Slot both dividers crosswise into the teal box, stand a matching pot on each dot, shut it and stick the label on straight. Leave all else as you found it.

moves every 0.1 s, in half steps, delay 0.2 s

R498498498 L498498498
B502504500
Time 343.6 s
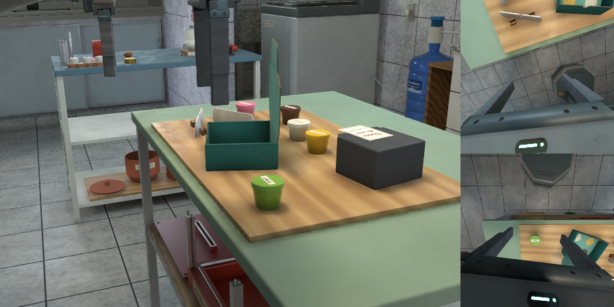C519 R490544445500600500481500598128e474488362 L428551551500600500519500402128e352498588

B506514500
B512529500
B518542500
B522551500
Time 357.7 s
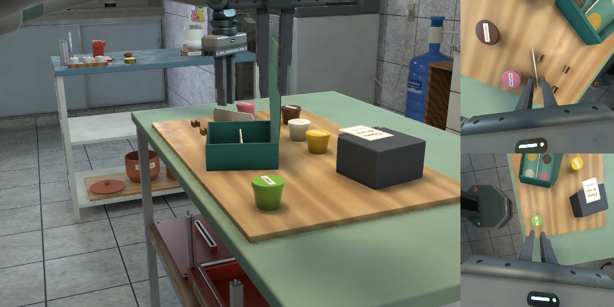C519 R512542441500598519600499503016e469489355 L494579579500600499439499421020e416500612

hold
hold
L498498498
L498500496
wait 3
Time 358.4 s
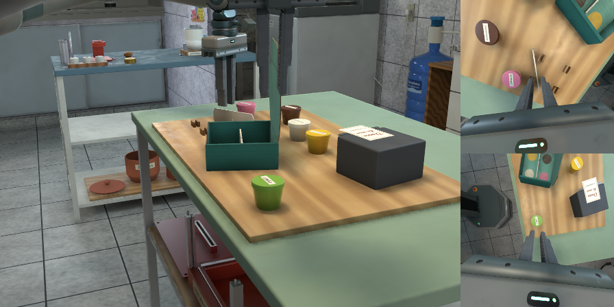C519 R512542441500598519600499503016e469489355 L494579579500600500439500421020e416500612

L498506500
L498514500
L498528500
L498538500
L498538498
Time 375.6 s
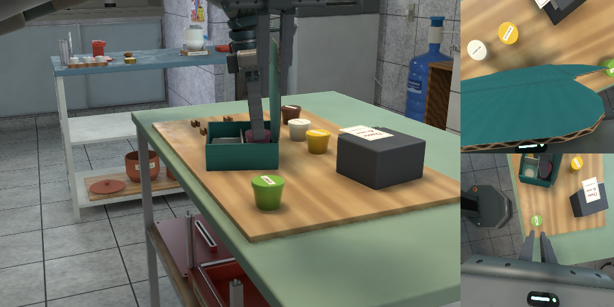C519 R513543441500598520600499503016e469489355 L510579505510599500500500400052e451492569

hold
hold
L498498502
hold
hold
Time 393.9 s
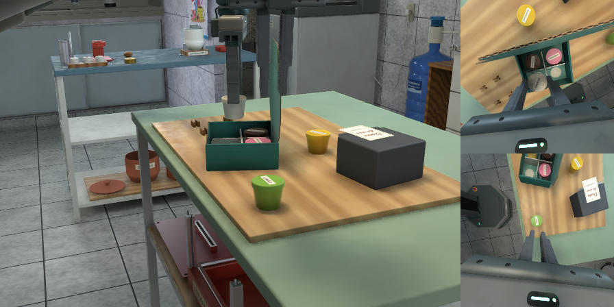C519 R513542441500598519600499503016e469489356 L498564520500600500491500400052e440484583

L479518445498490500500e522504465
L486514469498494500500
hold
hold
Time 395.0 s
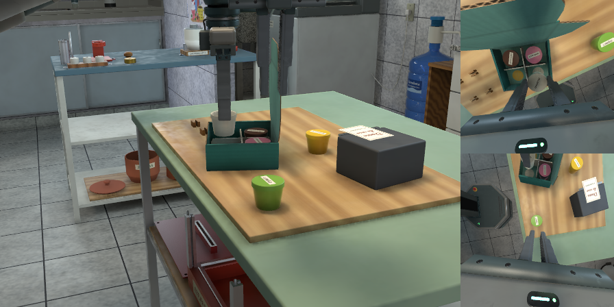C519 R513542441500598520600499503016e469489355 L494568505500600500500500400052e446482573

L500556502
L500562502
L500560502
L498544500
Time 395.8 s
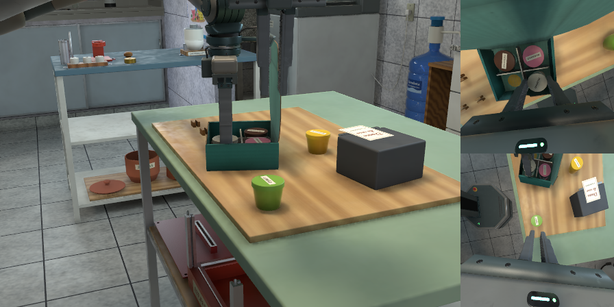C519 R513543441500598520600499503016e469489355 L494581505500600500500500400052e448491573

hold
L498498502500500500505
hold
hold
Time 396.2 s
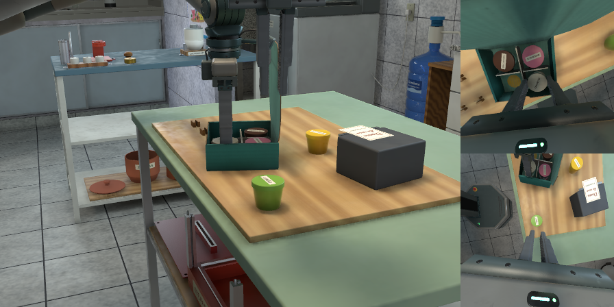C519 R512542441500598520600499503016e469489355 L494582505500600500500500400052e448491573

L496488500
L496476502e498486496
L498454506500502500500
L503440518500508500500
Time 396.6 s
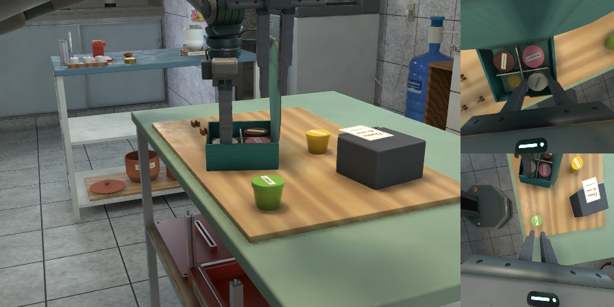C519 R513543441500598520600499503016e469489355 L494581505500600500500500400057e448491573

L510440541500520500500
L518452567500532500505
L528472601500546500500e469510556
L535490624500558500500e466522564
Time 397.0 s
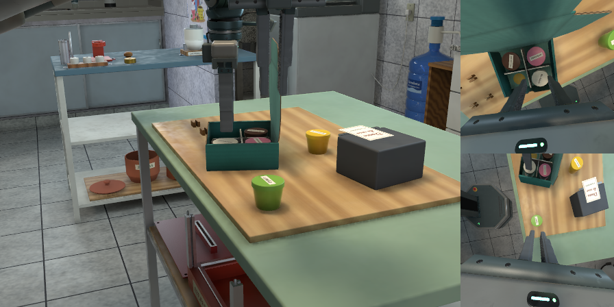C519 R512542441500598520600499503016e469489355 L495573509500600500494500400058e446487575

L540500642500566500500e464532568
L541506648500570500500e466536564
L543506648500572500500e469538556
L548508641500572498500e480538541
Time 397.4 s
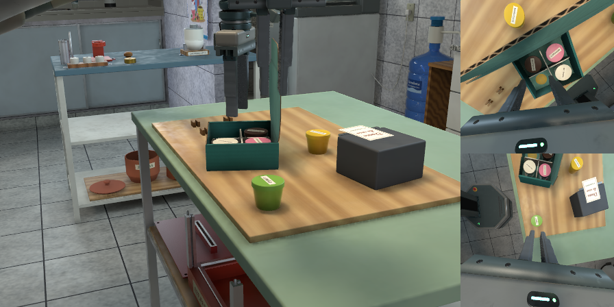C519 R513543441500598520600499503016e469489355 L501571528500600500463500407062e441489585

L560504629502570498500e495536520
L573502610502566498500e512534497
L587500581502560500500e538532464
L599498552502556500500e554530437
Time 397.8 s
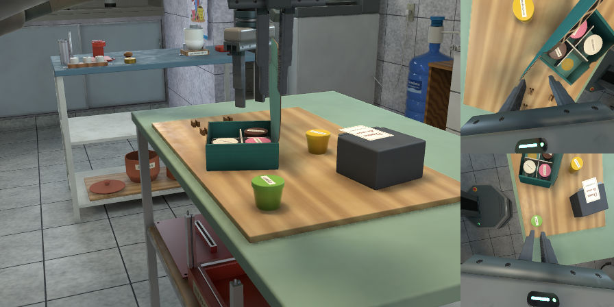C519 R512542441500598519600499503016e469489355 L510572551500600499430499429062e436495593

L603498510502548498500e571528412
L601498474502540498500e578526389
L588500435502530498500
L577500405502522498500
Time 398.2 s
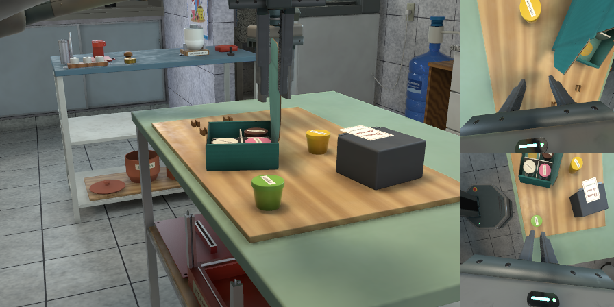C519 R513542441500598519600499503016e469489355 L526572559499600499412499453062e443499586

L559502378
L546504363500508498500
L532510364500504498500e545518381
L527514374e537520386
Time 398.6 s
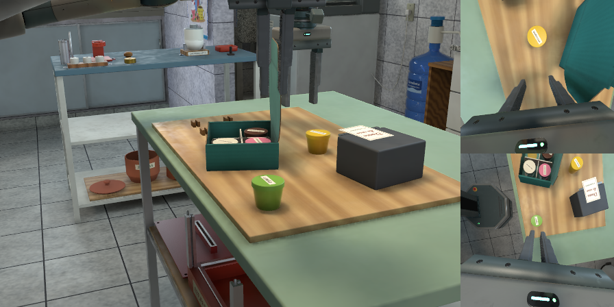C519 R513543441500598519600499503016e469489355 L538573544499600500407499464062e454503567

L520516397500502498500e526518402
L513518421
L507518449
L502514472
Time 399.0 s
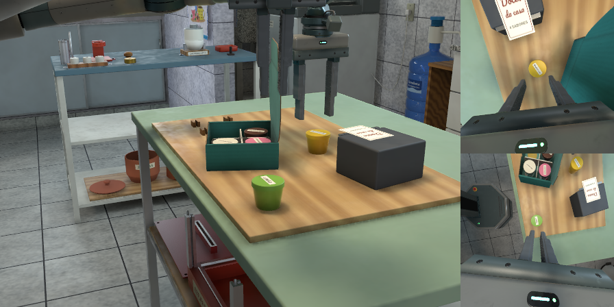C519 R513543441500598520600499503016e469489355 L543575525500600500406500465062e460505550

L499508488
hold
hold
hold
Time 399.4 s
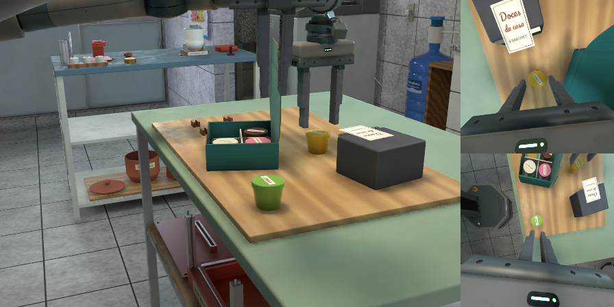C519 R513543441500598520600499503016e469489355 L544578519500600500406500465062e462507544

L496498502
hold
hold
L494498504
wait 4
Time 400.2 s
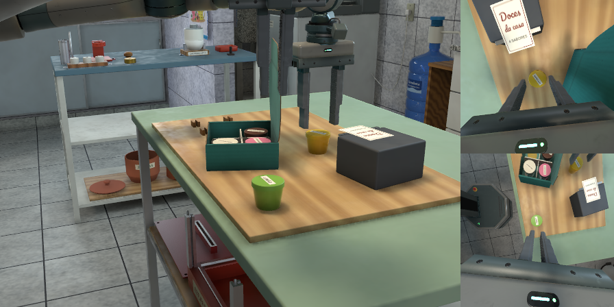C519 R513542441500598520600499503016e469489355 L544578520500600500406500465062e462507544

L496504500
L496510500
L496520502
L496526502
L494526502
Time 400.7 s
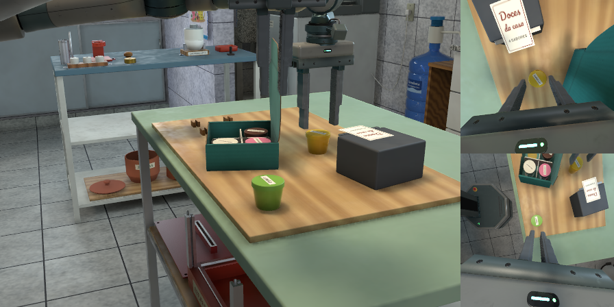C519 R512542441500598520600499503016e469489355 L544578520500600500406500465062e462508544

L494520502
hold
hold
hold
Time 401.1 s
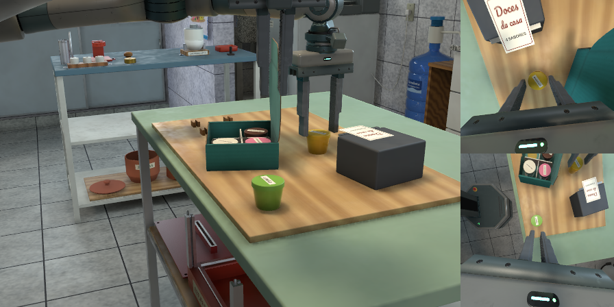C519 R513543441500598520600499503016e469489355 L544583520500600500406500465062e462510545

L496498500502500500497
hold
L496498500500500500497
hold
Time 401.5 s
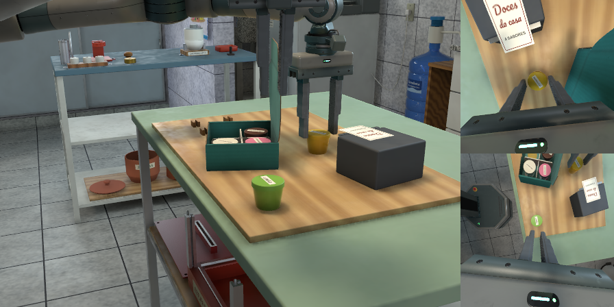C519 R512542441500598520600499503016e469489355 L544583520500600500406500465059e462510545

L496498502500500500497
hold
L496498502500502498497
hold
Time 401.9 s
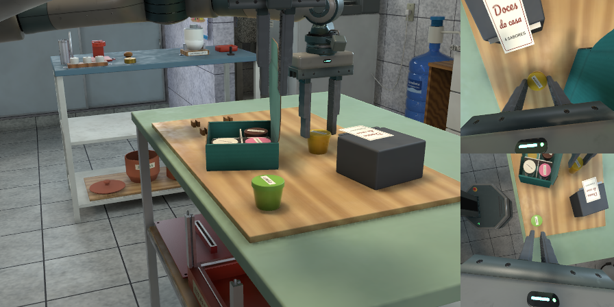C519 R513542441500598520600499503016e469489355 L544583520500600500406500465053e462510544

hold
L496498502500500500500
L496498500
hold
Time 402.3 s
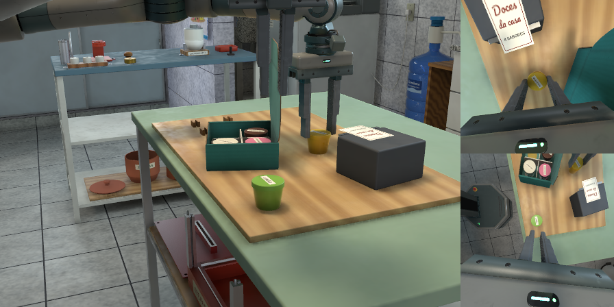C519 R512542441500598520600499503016e469489355 L544583520500600500406500466052e462510545

hold
hold
L496488502
L496474502
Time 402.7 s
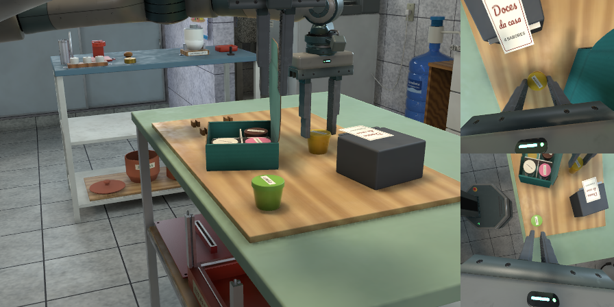C519 R513543441500598520600499503016e469489355 L544583520500600500406500466052e462510545

L494452506500498500500
L493434512500496500500
L488426531500490500500
L483430553500484500500e488462531
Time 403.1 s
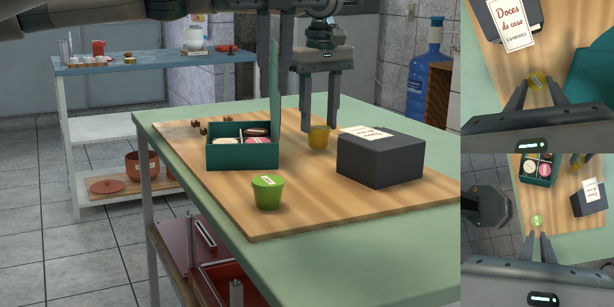C519 R513543441500598520600499503016e469489355 L544579520500600500406500466052e462509545

L477446586500476500500e477464559
L471460612500466500500
L462472630498460500500
L454478637498454500500
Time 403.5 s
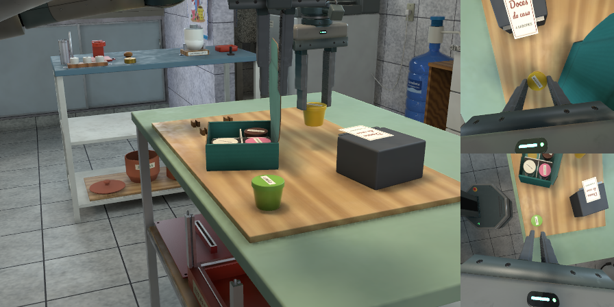C519 R513543441500598520600499503016e469489355 L542569529500600501410500457052e460502550

L442482630498448500500e449482613
L429484614500444500500
L411484589500438500500
L397484560500436500500
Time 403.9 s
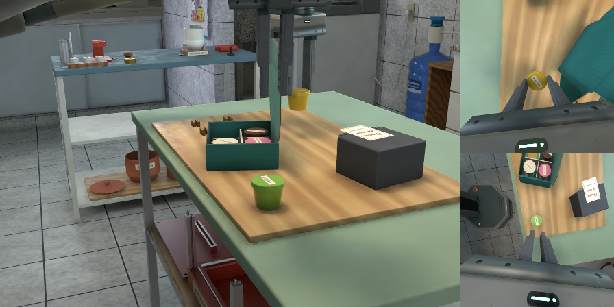C519 R513542441500598520600499503016e469489355 L535566550500600500424500435052e452498569

L389486523500434502500e427470590
L389488487500436502500e434468570
L395492448500440502500e454470543
L403496418498446502500e471474522
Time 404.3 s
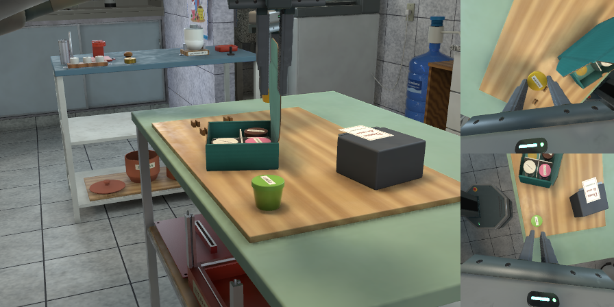C519 R512542441500598519600499503016e469489355 L519563560501600500452501412052e440493588

L415500391498454502500e492476498
L426502374498460502500e511476477
L436506374500466502500
L445510381500470500500
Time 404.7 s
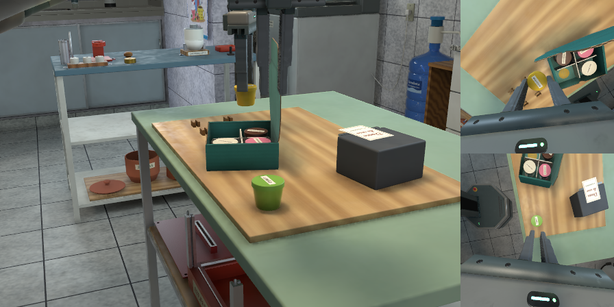C519 R512542441500598519600499503016e469489355 L504563547501600500480500402052e433488594

L456516402498476500500
L465518424498482500500
L477518451
L486514473498494502500
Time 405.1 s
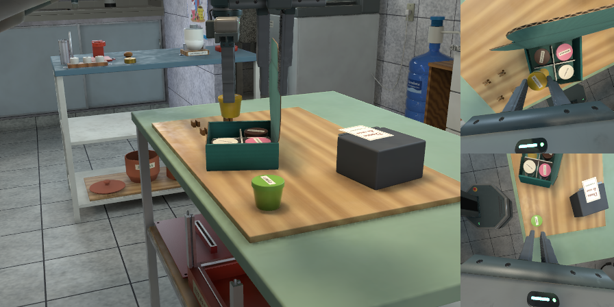C519 R512542441500598520600499503016e469489356 L496565529501600501497501400052e436484589

hold
L496502494
hold
hold
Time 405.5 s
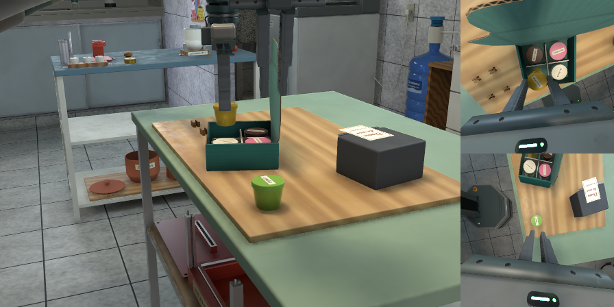C519 R513543441500598519600499503016e469489356 L494568524500600500500500400052e438485587

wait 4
L498498500
hold
hold
L498506500
L498518500
L496540500e510516495
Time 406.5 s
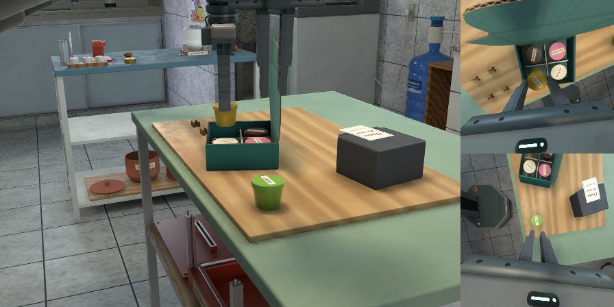C519 R512542441500598520600499503016e469489355 L494568523500600500500500400052e438485587

L496556500502500498500
L496564500
L496560500
L496544500
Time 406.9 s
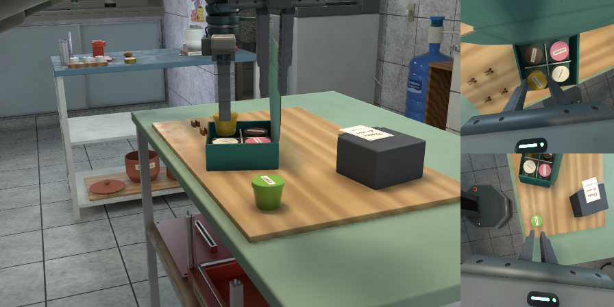C519 R512542441500598520600499503016e469489355 L493574523500600500500500400052e439487586

L496528500
hold
L498504500
hold
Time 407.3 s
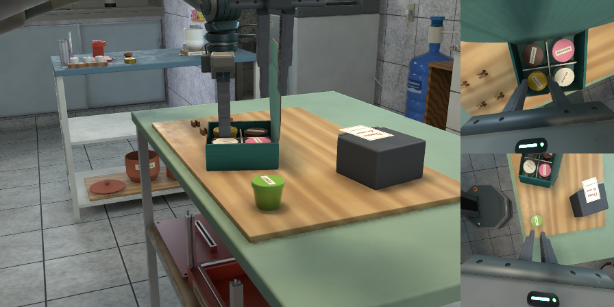C519 R513543441500598519600499503016e469489355 L493582523500600501500501400052e440491586

hold
L498498500500500500505
hold
hold
hold
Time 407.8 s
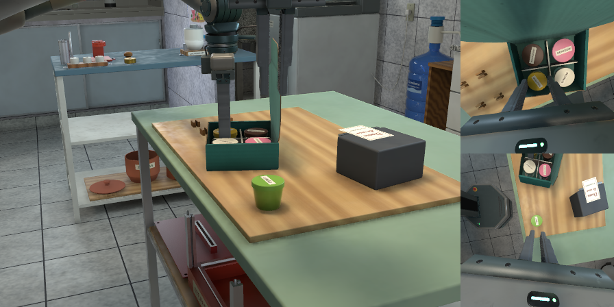C519 R512542441500598520600499503016e469489355 L493582523500600500500500400057e441492586

L498492500
L498482500
L500460504500502500500
L503436510498508500500
L512418525498522500500
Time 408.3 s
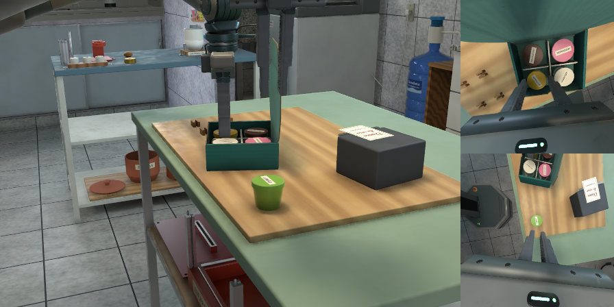C519 R513543441500598520600499503016e469489355 L493581523500600501500501400057e441491586

L523410547500542500500e477472515
R498500508 L536408570500566500460e477478517
R501506520 L551410587500586500460e481488517
R507516546 L562414595500600500477e491498511
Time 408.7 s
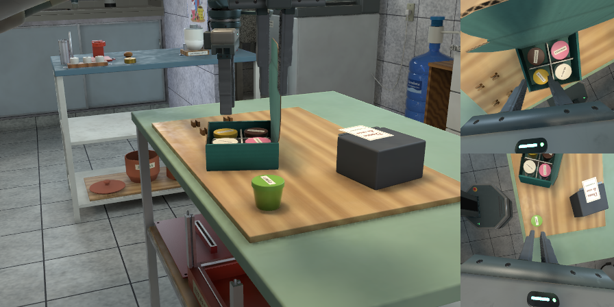C519 R512542441500598520600499503016e469489355 L496568528500600500486500401054e438487588

R514530575 L570416592500608500500e502502498
R520542603 L569422578500612500500e515502483
R523550619 L567426554502612500500e526498466
R521552621500500500500 L562434524502608498500e535496454
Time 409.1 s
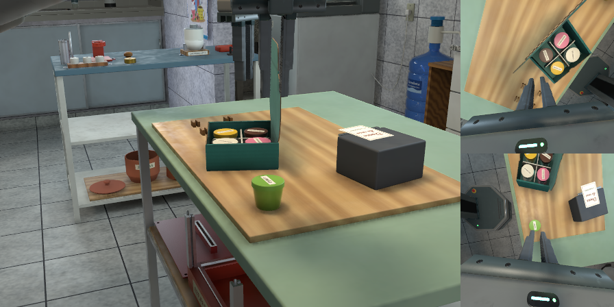C519 R514545448500598519600499503016e472489360 L506554542500600499437499423017e435486591

R519550611500500500500 L554444497502602498500e539496446
R518548593500500500500 L543458477502588498500e539500446
R512544573 L530476464502570498500e535502450
R509536552 L516490463502550500500
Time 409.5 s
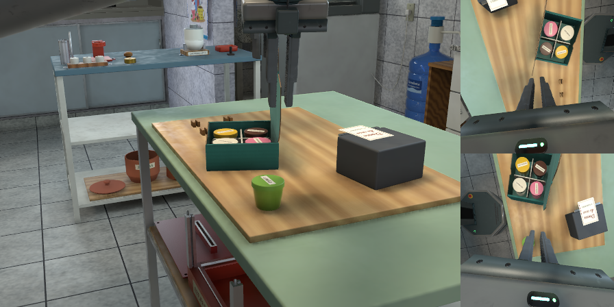C519 R518554467499598519600500503016e479491377 L516544547500600499404499472016e439485585

R504526532 L508500471500532500500
R501514516 L503502482
L499502490
L498500496500502498500
